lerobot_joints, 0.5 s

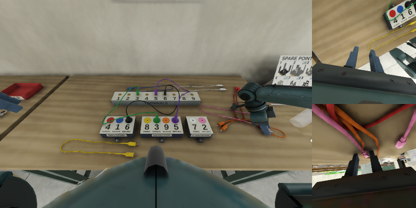R joints 102 64 -127 97 75 -104 -22, 357 -501 16, -40 -58 -71, 82 -57 1, 29. L joints 129 100 -97 118 106 -102 -18, 322 420 211, 25 -22 -94, -66 -75 0, 30. Torso joints 352. Base. Head 0 46. Camera 109 1 432, 70 0 -72, 0 -100 0
{"right_j1.pos": 102.2, "right_j2.pos": 63.9, "right_j3.pos": -127.4, "right_j4.pos": 97.0, "right_j5.pos": 74.6, "right_j6.pos": -104.4, "right_j7.pos": -22.3, "right_grip.pos": 26, "left_j1.pos": 129.0, "left_j2.pos": 100.3, "left_j3.pos": -97.5, "left_j4.pos": 118.1, "left_j5.pos": 106.2, "left_j6.pos": -102.2, "left_j7.pos": -18.2, "left_grip.pos": 27, "t1.pos": 352.2, "forward.pos": 0.0, "left.pos": 0.0, "turn_left.pos": 0.0, "pan.pos": 0.0, "tilt.pos": 45.7}

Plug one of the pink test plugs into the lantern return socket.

{"right_j1.pos": 102.1, "right_j2.pos": 63.1, "right_j3.pos": -127.0, "right_j4.pos": 96.5, "right_j5.pos": 74.3, "right_j6.pos": -103.8, "right_j7.pos": -23.0, "right_grip.pos": 26, "left_j1.pos": 129.1, "left_j2.pos": 100.2, "left_j3.pos": -97.4, "left_j4.pos": 118.1, "left_j5.pos": 106.3, "left_j6.pos": -102.3, "left_j7.pos": -18.1, "left_grip.pos": 27, "t1.pos": 351.7, "forward.pos": 0.1, "left.pos": -0.1, "turn_left.pos": 0.0, "pan.pos": 0.1, "tilt.pos": 45.7}
